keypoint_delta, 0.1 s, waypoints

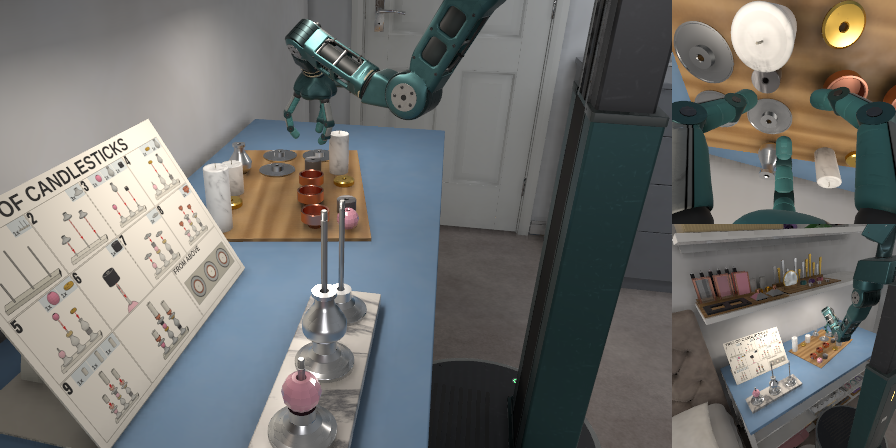R -53 408 1302, -7 99 9, -39 5 -92, 59, tips 0 -38 152, 32 19 152, -33 19 153. Base. Camera 1285, 0 45 89, 100 -1 0

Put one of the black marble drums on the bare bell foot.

R504546522511501502493501501t500500500i500500500m500500500 B500500500
